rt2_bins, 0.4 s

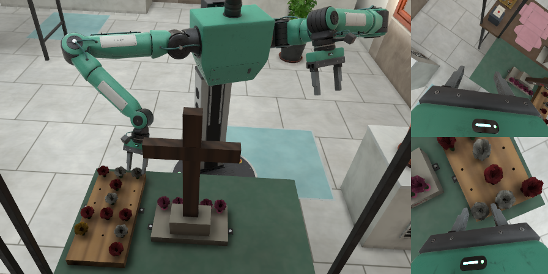R 408 -506 886, 35 -25 -90, -58 -81 0, 54. L 632 99 1303, 50 5 -87, 9 -100 0, 72. Base. Camera 1352 -564 1845, -72 26 -65, 31 95 4

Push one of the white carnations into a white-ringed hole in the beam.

0 128 128 114 127 129 129 130 128 128 128 128 128 128 89 128 128 128
